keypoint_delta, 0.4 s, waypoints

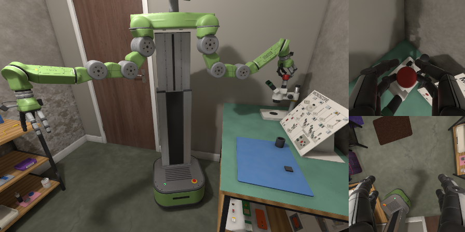R -647 352 651, 4 99 -14, -87 10 49, 126, tips 18 -74 147, 18 74 147, -18 74 147, -18 -74 147. L 835 249 1225, 52 81 27, 48 -1 -88, 31, tips 19 23 146, 18 -24 146, -18 -27 147, -18 26 147. Base. Camera 1348, -1 42 91, 100 3 0

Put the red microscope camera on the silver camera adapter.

R500500500r500500500 L500508500502501495498501503t500501500i500500500m500537484r500463484 B500500500
